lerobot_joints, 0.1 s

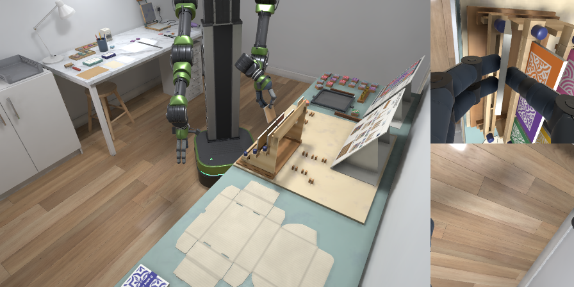R joints 10 54 21 2 -104 3, 692 -326 41, 19 -3 -98, 96 -22 19, 126, tips 0 -75 146, 12 74 147, -12 74 147. L joints -28 13 105 -57 -89 -120, 584 108 185, 29 23 -93, 65 67 37, 1, tips 0 10 145, 12 -9 147, -12 -9 146. Torso joints 603. Base. Camera 1759 -322 914, -78 11 -61, 16 99 -3
{"right_j1.pos": 10.1, "right_j2.pos": 53.6, "right_j3.pos": 21.2, "right_j4.pos": 1.9, "right_j5.pos": -103.6, "right_j6.pos": 2.7, "right_grip.pos": 100, "right_thumb_x.pos": 0.0, "right_thumb_y.pos": -74.9, "right_thumb_z.pos": 145.6, "right_index_x.pos": 11.5, "right_index_y.pos": 73.6, "right_index_z.pos": 146.7, "right_middle_x.pos": -11.5, "right_middle_y.pos": 73.6, "right_middle_z.pos": 146.7, "left_j1.pos": -28.4, "left_j2.pos": 13.3, "left_j3.pos": 105.0, "left_j4.pos": -56.9, "left_j5.pos": -88.8, "left_j6.pos": -120.2, "left_grip.pos": 1, "left_thumb_x.pos": 0.0, "left_thumb_y.pos": 9.7, "left_thumb_z.pos": 145.1, "left_index_x.pos": 11.5, "left_index_y.pos": -8.6, "left_index_z.pos": 147.0, "left_middle_x.pos": -11.5, "left_middle_y.pos": -9.1, "left_middle_z.pos": 146.4, "t1.pos": 602.8, "forward.pos": 0.0, "left.pos": 0.0, "turn_left.pos": 0.0}

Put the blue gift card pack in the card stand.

{"right_j1.pos": 10.1, "right_j2.pos": 53.3, "right_j3.pos": 21.8, "right_j4.pos": 1.9, "right_j5.pos": -103.9, "right_j6.pos": 2.7, "right_grip.pos": 100, "right_thumb_x.pos": 0.0, "right_thumb_y.pos": -74.8, "right_thumb_z.pos": 145.6, "right_index_x.pos": 11.5, "right_index_y.pos": 73.6, "right_index_z.pos": 146.8, "right_middle_x.pos": -11.5, "right_middle_y.pos": 73.6, "right_middle_z.pos": 146.8, "left_j1.pos": -29.8, "left_j2.pos": 15.7, "left_j3.pos": 95.3, "left_j4.pos": -60.0, "left_j5.pos": -84.2, "left_j6.pos": -113.0, "left_grip.pos": 0, "left_thumb_x.pos": 0.0, "left_thumb_y.pos": 1.4, "left_thumb_z.pos": 141.8, "left_index_x.pos": 11.5, "left_index_y.pos": -1.8, "left_index_z.pos": 144.3, "left_middle_x.pos": -11.5, "left_middle_y.pos": -3.1, "left_middle_z.pos": 144.0, "t1.pos": 602.8, "forward.pos": 0.0, "left.pos": 0.0, "turn_left.pos": 0.0}
